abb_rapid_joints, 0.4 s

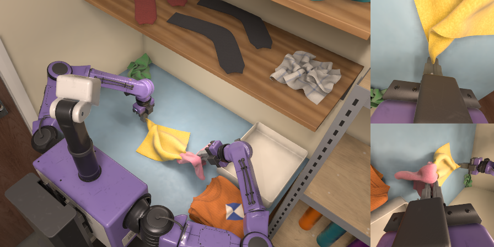R joints 85 72 97 115 -33 -76 -124, 446 -157 138, -3 70 -71, -2 71 71, 9. L joints 110 46 61 103 -56 -90 -14, 507 219 36, 1 7 -100, -100 5 -1, 3. Torso joints 641. Base. Camera -197 -507 1189, 53 37 -76, 61 -79 4
T_ROB_R: MoveAbsJ [84.7,71.7,97.4,115.3,-33.3,-76.0,-124.3], vmax, fine, tool0;
T_ROB_R: g_MoveTo 8.8;
T_ROB_L: MoveAbsJ [109.7,46.2,60.7,102.5,-55.7,-90.3,-14.0], vmax, fine, tool0;
T_ROB_L: g_MoveTo 3.5;
Set_torso [641.3];
Set_base [0.0,0.0,0.0];

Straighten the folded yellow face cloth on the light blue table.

T_ROB_R: MoveAbsJ [92.4,66.3,97.6,117.4,-40.8,-89.6,-100.5], vmax, fine, tool0;
T_ROB_R: g_MoveTo 5.1;
T_ROB_L: MoveAbsJ [112.9,44.4,59.3,102.4,-53.7,-95.0,-11.2], vmax, fine, tool0;
T_ROB_L: g_MoveTo 2.6;
Set_torso [642.2];
